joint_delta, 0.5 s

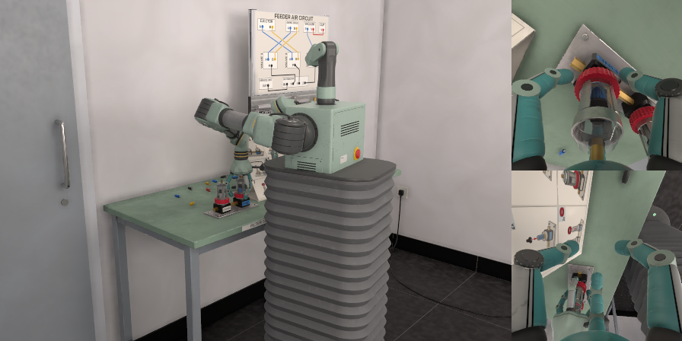R joints 86 63 -79 128 134 -120 -44, 380 -295 173, 0 0 -100, -86 50 0, 53, tips 0 -34 147, 30 17 147, -30 18 147. L joints 99 -6 -119 87 -98 72 -145, 446 -92 61, 0 0 -100, -85 52 0, 66, tips 0 41 146, 34 -23 146, -37 -18 146. Torso joints 380. Base. Camera -713 1504 632, 55 -80 -23, -83 -56 0

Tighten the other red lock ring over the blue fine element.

R500500500500500500500501t500500500i500500500m500500500 L544510524518526530484534t500517500i517494500m486489500 B500500500
